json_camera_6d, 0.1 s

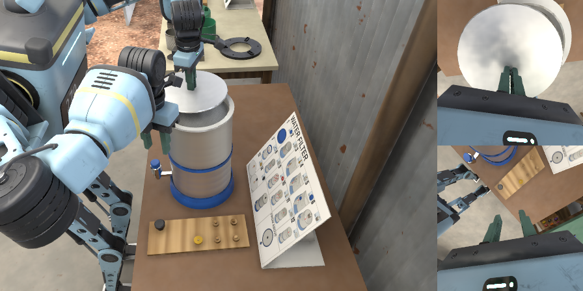R -143 0 770, 0 72 70, 93 26 -27, 37. L -79 -179 977, 1 71 70, -30 67 -68, 5. Base. Camera 962, -1 -72 -69
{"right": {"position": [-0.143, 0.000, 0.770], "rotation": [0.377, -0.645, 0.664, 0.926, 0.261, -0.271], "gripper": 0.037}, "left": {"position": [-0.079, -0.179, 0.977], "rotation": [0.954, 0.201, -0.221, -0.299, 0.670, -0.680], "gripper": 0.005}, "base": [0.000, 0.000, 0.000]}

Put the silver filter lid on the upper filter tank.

{"right": {"position": [-0.143, 0.000, 0.770], "rotation": [0.377, -0.645, 0.664, 0.926, 0.261, -0.272], "gripper": 0.037}, "left": {"position": [-0.075, -0.172, 0.971], "rotation": [0.954, 0.201, -0.221, -0.298, 0.670, -0.679], "gripper": 0.000}, "base": [0.000, 0.000, 0.000]}
